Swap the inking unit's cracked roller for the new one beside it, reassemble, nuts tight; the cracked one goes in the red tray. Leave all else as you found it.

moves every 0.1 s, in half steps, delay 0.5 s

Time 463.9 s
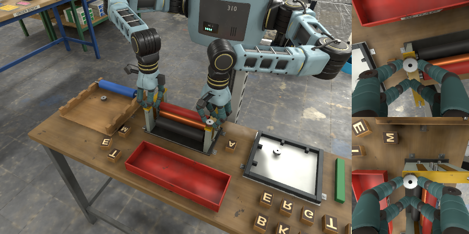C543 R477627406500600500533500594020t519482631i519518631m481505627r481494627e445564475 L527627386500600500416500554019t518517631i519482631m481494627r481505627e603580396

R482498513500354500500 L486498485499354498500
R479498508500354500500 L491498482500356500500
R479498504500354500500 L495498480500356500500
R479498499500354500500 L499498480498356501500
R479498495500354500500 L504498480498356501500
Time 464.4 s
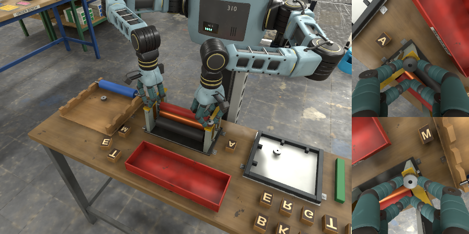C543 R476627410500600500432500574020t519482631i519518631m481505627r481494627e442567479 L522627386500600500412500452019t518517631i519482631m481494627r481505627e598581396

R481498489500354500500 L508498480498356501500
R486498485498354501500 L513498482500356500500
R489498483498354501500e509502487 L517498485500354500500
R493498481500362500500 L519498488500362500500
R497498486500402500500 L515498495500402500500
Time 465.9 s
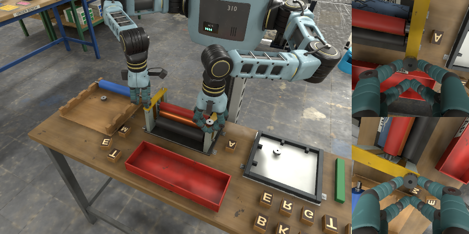C543 R468627407500600500497500400020t519482631i519518631m481505627r481493627e441569479 L523627377500600500596500472019t519517631i519482631m481494627r481505627e597583396

R509500522500630500500t500494500i500506500m500512502r500489502 L485500514500628500500t500506500i500494500m500489502r500512502
R513498522500642500500t500497500i500503500m500513503r500488503 L485498519500642500500t500504500i500497500m500488503r500513503
R516498519500646500500m500512503r500490503e499490503 L489498523500644500500t500501500m500489503r500511503
R521498514500646500500r500493502 L495500525500646500500m500492502r500507502
R522500509500646500500 L499500525500646500500r500505501
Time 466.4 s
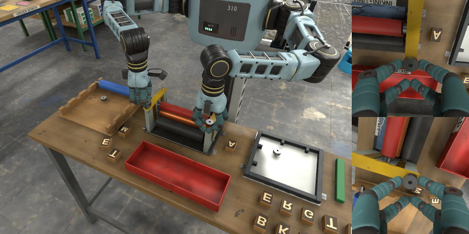C543 R469627408500600500480500402026t519479631i519521631m481508627r481491627e441569479 L523627378500600500590500456025t519520631i519479631m481492627r481508627e596583396

R525498505500646500500m500503501 L505498524500646500500m500497501r500503501
R525498501500648500500 L509498522501644502500
R525498496500648500500r500499500 L513498521501644502500
R522500491500648500500e515490481 L518498518501644502500
R518500487500646500500e517488480 L521498514500646500500
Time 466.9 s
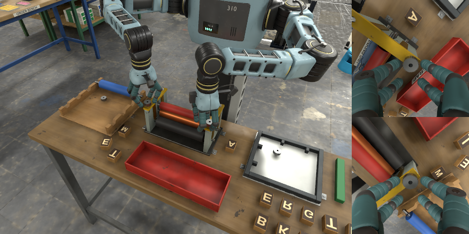C543 R472627412500600500405500467033t519475631i519525631m481522630r481478631e440568481 L520627381501600500508500400033t519524631i519476631m481478630r481521630e594582397

R513498482500646500500 L523500511500644500500
R510498479500646500500 L523500506500644500500
R505498479500646500500 L523498502500644500500
R501500479501646502500 L522498495500646500500
R495500480501646502500 L522498491500646500500
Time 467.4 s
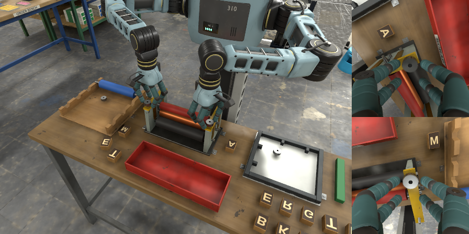C543 R476627411501600500427500569033t519475631i519525631m481524631r481476631e441567479 L522627386500600500416500445032t519524631i519476631m481476631r481524631e597581396

R491500482501648502500 L521500487500646500500
R486498485498648501500e511490490 L514500484500644500500
R483498488498646501500e508488494 L511498481500644500500
R480498492498646501500e505488497 L505498479500644500500
R478498496500646500500e503490501 L501498479500646500500
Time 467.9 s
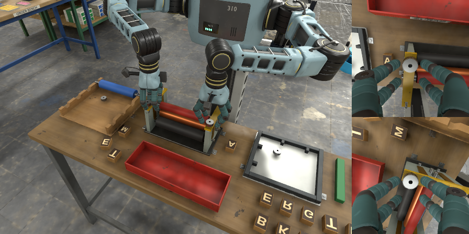C543 R478627406500600500526500597033t519475631i519525631m481524631r481476631e444565475 L527627386500600500412500547032t519524631i519476631m481476631r481524631e602581396

R477498503500646500500 L497500481500646500500
R479498506500638500500 L494500483500638500500
R486500507500598500500 L495498489500598500500
R494500505500552500500 L496498496
hold
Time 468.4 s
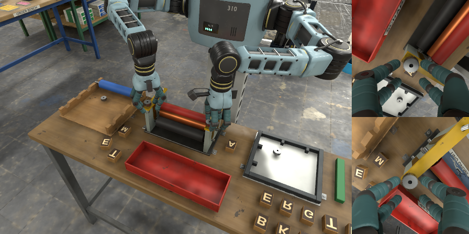C543 R474627403500600500598500522033t519475631i519525631m481524631r481476631e446563474 L529627381500600500499500600032t519524631i519476631m481476631r481524631e604580396

hold
R501498502
Rt500506500i500494500m500495500r500505500 Lt500494500i500506500m500506500r500495500
Rt500511500i500489500r500510500 Lt500490500i500510500m500510500
R501498502500498500500t500505500i500495500m500495500r500504500 Lt500495500i500507500m500505500r500495500
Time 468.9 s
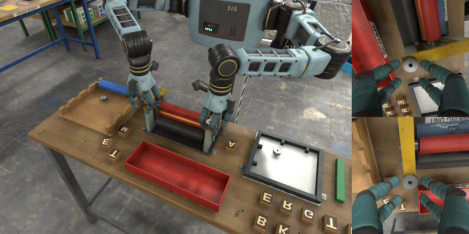C543 R471627403500600500586500449033t519475631i519525631m481524631r481476631e446562475 L528627378500600500567500574032t519524631i519475631m481476631r481524631e602579396

Rt500499500i500495500m500495500r500505500 L501498502500498500500t500501500i500505500m500505500r500495500
R501500502500496500500i500500499m500495500r500503500 L501500502500496500500i500500499m500503500r500495500
R501500502500494500500t500506499i500493498m500495499r500505499 L501500502500494500500t500495499i500505498m500504499r500496499
R503500501500484500500t500513496i500484494m500487495r500513495 L503500505500484500500t500488496i500514495m500512495r500489495
R509498500500446500500t500518493i500476489m500480490r500520490 L505498511500446500500t500483494i500523491m500519491r500481491
R517498498500404500500i500474488m500482490r500519490 L508498516500404500500t500482493i500525489m500519490r500481490
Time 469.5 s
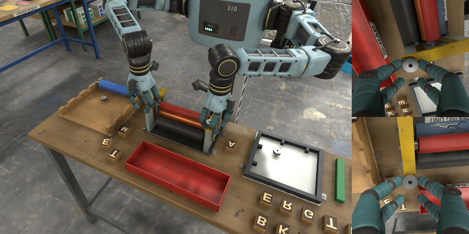C543 R471627403500600500586500449023t519481632i519519632m481520631r481483631e446561475 L528627379500600500568500574023t519519632i519481632m481483631r481520631e602579396

R522498500500370500500t500517493i500473488m500487493r500513493 L508498521500372500500i500525489m500513493r500487494
R524498504499358498500m500489494 L505498524500360500500e504498500
R524498508499354498500i500474488 L499498525500356500500m500511494
R522498513499354498500 L495498525500354500500
R518498518500354500500 L489498523500354500500
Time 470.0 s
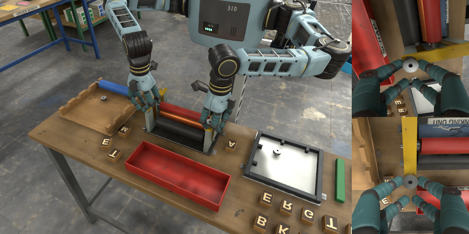C543 R471627403500600500591500459020t519482631i519518631m481507628r481494627e446562475 L528627379500600500559500581021t519518631i519482631m481494627r481508627e603580396

R515498521498354501500 L486498521500354500500
R510498524498354501500 L483498515500356500500
R506498526500354500500e490502512 L479498513500356500500
R501498524500354500500 L479498506500356500500
R496498524500354500500 L477498503500356500500
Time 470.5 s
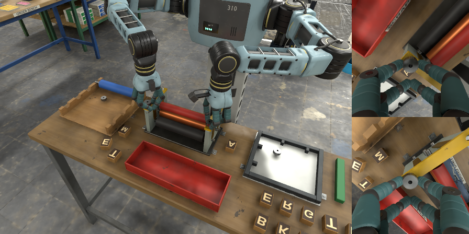C543 R476627403500600500583500555019t519482631i519518631m481506627r481495627e446564474 L529627383500600500465500594020t519518631i519482631m481495627r481506627e604580396

R491498522500354500500 L479498497499354498500
R486498521500354500500 L479498493499354498500
R484498517500354500500 L483498488498356501500
R479498513500354500500 L486498485498356501500
R479498508500354500500e493506508 L489498483498356501500
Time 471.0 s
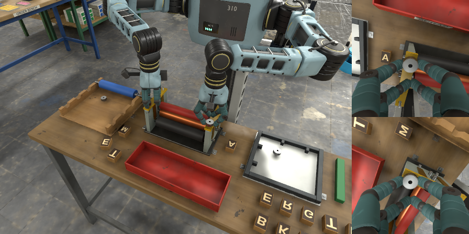C543 R478627408500600500490500600019t519483631i519518631m481506627r481495627e444565476 L525627386500600500401500514020t519518631i519482631m481495627r481506627e601581396

R479498504500354500500e495502507 L495498480500356500500
R479498497500354500500 L498498479500356500500
R481498494500354500500 L503498479500356500500
R483498488500354500500 L508498480500354500500e500498500
R486498485500354500500 L513498482499356498500
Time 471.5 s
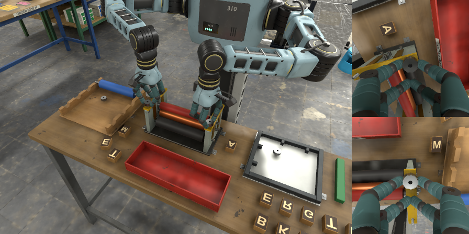C543 R475627412500600500408500539019t519483631i519518631m481506627r481495627e440568480 L521627384500600500440500420020t519518631i519482631m481495627r481506627e596582396

R489498483500354500500 L517498485499356498500
R493498481500360500500 L519498488500364500500
R497496486500400500500 L515496495498402501500
R501492493 L508492498500448500500
R502490499 L503490501
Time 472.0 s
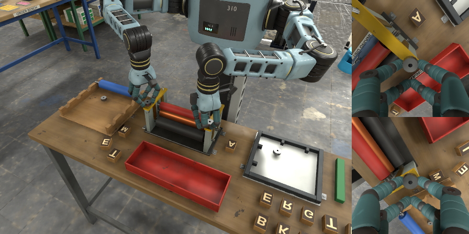C543 R470627411500600501422500437019t519483631i519518631m481506627r481495627e440569481 L520627380500600500541500409020t519518631i519482631m481495627r481506627e594582397

R501490502 L501490502
hold
hold
hold
R502494504 L501494502
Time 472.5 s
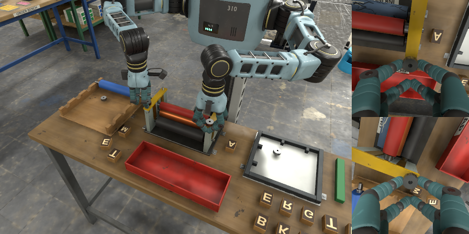C543 R468627407500600501496501400019t519483631i519518631m481506627r481495627e441570479 L523627377500600500595500470019t519518631i519482631m481495627r481506627e597582396

R502492504 L501492502
R501484502 L501484502
R499480503 L504478503
R497480508500508500500 L509476500498504501500
R490488516500522500500 L516478496500512500500
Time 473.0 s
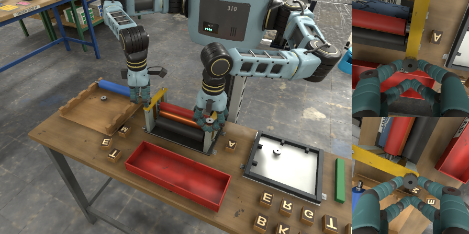C543 R468626407500600501497501400019t519483631i519518631m481506627r481495627e441570479 L523626377500600500596500472019t519518631i519482631m481495627r481506627e596582396

R481496530498546501500e482494527 L532486488500524500500
R471504544498570501500e472496543 L549494482500538500500
R462512562500598500500e466496557 L568506475500554500500
R455518574500618500500 L585516469500566500500
R450524579502632499500 L595528466500574500500
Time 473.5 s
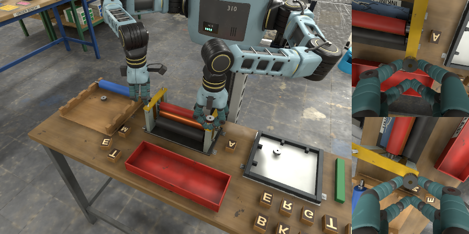C543 R468623408500600501496501400019t519483631i519518631m481506627r481495627e441569479 L523623377500600500596500471019t519518631i519482631m481495627r481506627e597581396

R452526578500638500500 L599536466500576500500
R453530575502640499500 L599546466499576498500
R455534572502640499500 L602552467499576498500
R457538566502640499500 L602560467499576498500
R457540562500640500500e488512560 L601566469500576500500
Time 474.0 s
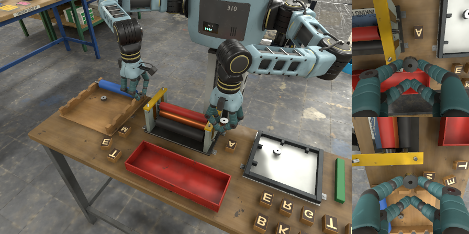C543 R462624417500600500445500416019t519483631i519518631m481506627r481495627e435568489 L534622372500600500583500444019t519518631i519482631m481495627r481506627e606580396

R457544557501640502500 L592572474500578500500
R456546551501640502500 L578572481500578500500
R461548542502638499500 L556574492499578498500
R465548529500638500500 L538570499499574498500
R473546513500638500500 L521562505499566498500
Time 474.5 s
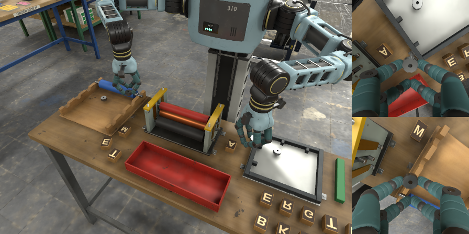C543 R452631433501600500400501503019t519483631i519518631m481506627r481495627e429571506 L555632364500600500540500408019t519518631i519482631m481495627r481506627e623583400

R482546500501636502500t499516494i501474488e499510494 L511550508500556500500
R490552494501624502500i501474488e500508482 L505538506498542501500
R495558489501604502500i501474488 L503528505498528501500
R497554490500574500500i501474488 L502518504
R499544494500550500500i501474487 L502510504
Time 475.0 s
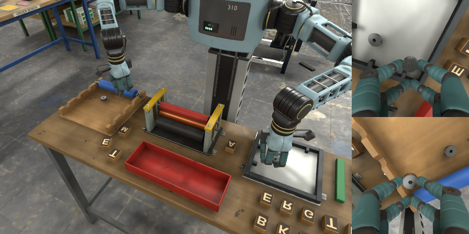C543 R443641443501600500451500587019t519483631i519518631m481506627r481495627e428575517 L570648360500600500485500401019t519518631i519482631m481495627r481506627e632586404

R499530498498526501500i501474487
R501518502i501474487 Lt500484494i500526488
L501498502
hold
hold
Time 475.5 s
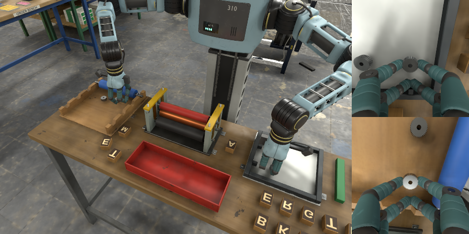C543 R440653442500600501534499594019t518483631i519518631m481506627r481495627e428577514 L572657361500600500456500410019t519518631i519482631m481495627r481506627e633589405

Rt500508497i500486495m500494497r500506497 Lt500492497i500514495m500506497r500494497
Rt500501500i500501500m500499500r500499500 Lt499500500i500499500m500499500r500499500
Rt500498500i500502500m500502500r500498500 Lt500502500i500498500m500498500r500502500
Rt500496500i500504500m500504500r500496500 Lt500504500i500496500m500496500r500504500
Rt500491500i500507500m500512502r500488502 Lt500508500i500493500m500488502r500512502
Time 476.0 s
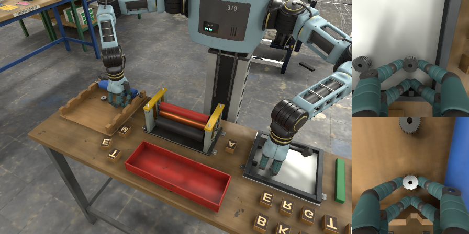C543 R440657441500600500545500589019t518483631i519518631m481506627r481495627e428579513 L572657361500600500456500410019t519518631i519482631m481495627r481506627e633589405

Rt500491500i500507500m500514503r500485503 Lt500508500i500493500m500485503r500514503
Rt500496500i500504500m500513503r500486503 Lt500504500i500496500m500486503r500513503
Rm500509502r500490502 Lm500491502r500509502
Rm500506501 Lt500499500m500494501r500506501
Rr500497501
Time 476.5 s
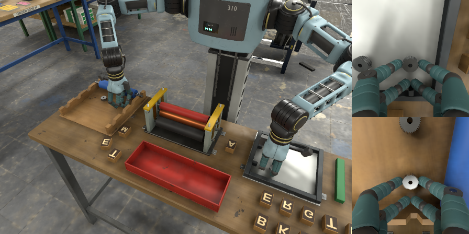C543 R440657441500600500544500590026t518479631i519521631m481509627r481492627e428579513 L572657361500600500456500410026t519521631i519478631m481492627r481509627e633589405

R501496502r500498501 L501496502
R501490502 L501490502
R501478502 L501478502
R501462502 L501462502
R504446500500504500500 L496446504500496500500
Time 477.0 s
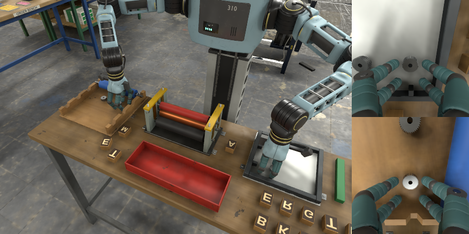C543 R440657441500600500544500590037t518473631i519526631m481524631r481476630e428579513 L572657361500600500456500410037t519527631i519473631m481476630r481524631e633589405

R510434497500512500500 L489432510500488500500
R523426488500528500500 L475424522500474500500
R539422480500546500500 L459420534500456500500
R561420469500568500500 L437420552500432500500e470478481
R579422461502588499500e511466441 L419422565500412500500
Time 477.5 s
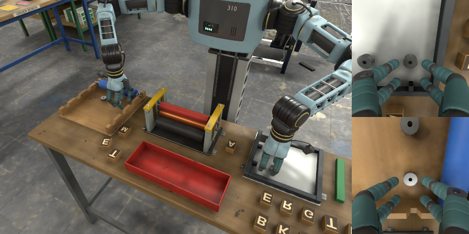C543 R440653441500600500545500590037t518473631i519526631m481525631r481474631e428578514 L572653361500600500456500410037t519526631i519473631m481475630r481525631e634588405

R593428453502602499500 L406428576500396500500
R598434451500610500500 L400436582501390502500
R600444450500614500500 L396444583503386501500
R600454450499614498500 L395452584503386501500
R592466452499608498500 L401464579501394502500e418490479
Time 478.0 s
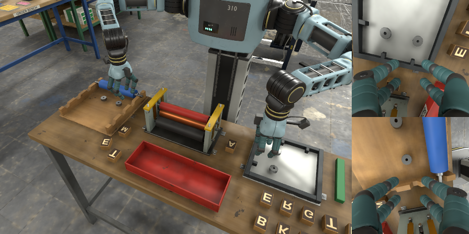C543 R447637437500600499569501572037t518473631i519526631m481525631r481474631e428574512 L564637367500600499484499401037t519526631i519473631m481475630r481525631e632585404

R582480459499594498500 L414478570501406502500
R563494469499572498500 L436494555501428502500
R546508479499550498500 L456508538501450502500
R528522488499530498500 L474522524501470502500
R513536496 L488536513
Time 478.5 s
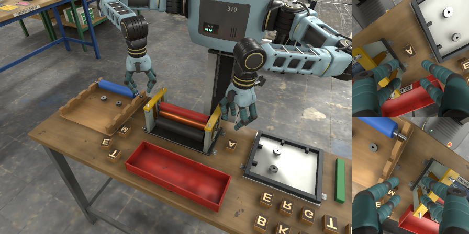C543 R468624426499600500600501499037t518473631i519526631m481525631r481474631e433567496 L542625384501600500561499421037t519526631i519473631m481475630r481525631e618582398

R504542500 L496542506500494500500
R501538502 L501538502
R499528503498500501500 L501528502
R499516503 L501516502
R499508503 L501508502
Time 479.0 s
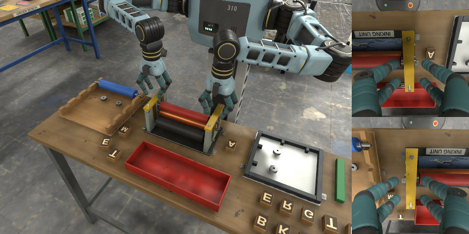C543 R479625420500600500590500456037t518473631i519526631m481525631r481474631e438565484 L531625394500600500589500455037t519526631i519473631m481475630r481525631e607582396

hold
hold
hold
Rt500506500i500494500m500495500r500506500 Lt500494500i500507499m500505500r500495500
Rt500512500i500488500m500489500r500512500 Lt500488500i500513499m500511500r500489500
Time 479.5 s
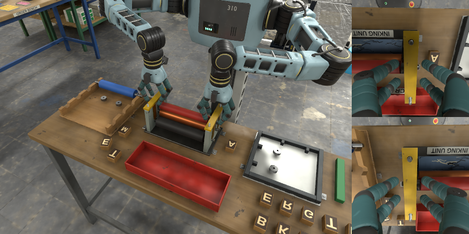C543 R479632419500600500590500455037t518473631i519526631m481525631r481474631e438568484 L531632394500600500590500456037t519526631i519473631m481475630r481525631e606585397

Rt500511500 Li500512500m500511501
Rt500509497i500485495m500486496r500515495 Lt500491497i500514496m500513496r500486496
Rt500520490i500468483m500469484r500532483 Lt500481490i500530484m500530484r500470484
Rt500530481i500455466m500456467r500544466 Lt500476486i500536476m500535477r500464477
Rt500529483i500457468m500458469r500542468 Lt500473485i500540472m500539473r500461473
Rt501530481i500454463m500455464r500544464 Lt500470482i500544465m500543466r500456466
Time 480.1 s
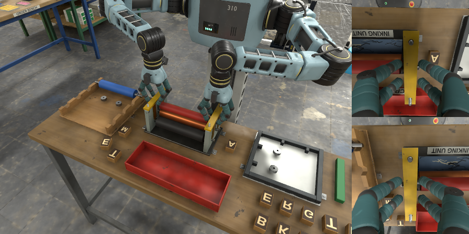C543 R479632420500600500590500455022t518481631i519519631m481519631r481481631e438568484 L531632394500600500590500456021t519519631i519481631m481481631r481519631e607585397

Rt501530481i500454461m500454462r500545463 Lt500469481i500545463m500544464r500456464
hold
Rt500530481i500453460m500454461 Lr500456464
hold
R502496504 L501496502
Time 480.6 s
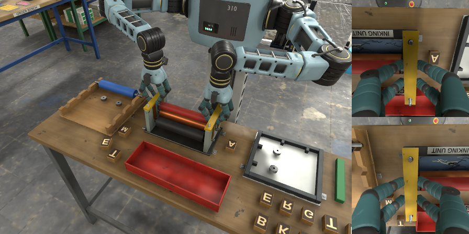C543 R479632419500600500590500455015t518485629i519516631m481516630r481485630e438568484 L531632394500600500590500456015t519515629i519484630m481484630r481516630e607585397

R502490504 L501490502
R501482502 L501482502
R501464502 L501464502
R501450502 L504450503
R494448505500494500500 L508450498
R486462512500486500500 L518462495
R466478522500470500500 L535478485
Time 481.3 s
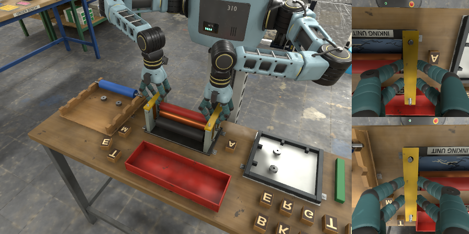C543 R479631420500600500590500455015t519485629i519516631m481516630r481485630e438568484 L531632394500600500590500456015t519515629i519484630m481484630r481515630e607585397

R448490530500454500500 L553490476
R424502540500434500500 L574502465
R407512551500420500500 L590512457
R396522557501410502500 L601522452
R394528560501408502500 L605530450
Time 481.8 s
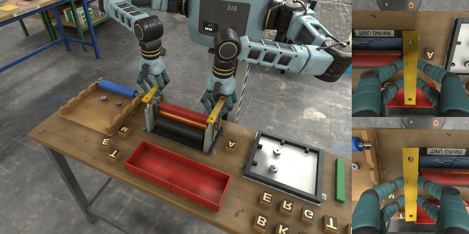C543 R478623420500600500592500460015t519485629i519516631m481516630r481485630e438565485 L532623393500600500590500456015t519515629i519484630m481484630r481515630e607582396

R394538560501406502500 L605538450
R394544560501406502500t500530482 L605544450
R391552559501406502500 L603552451i500545462m500544463
R395558557500408500500 L603558451
R405564552500418500500 L593564458
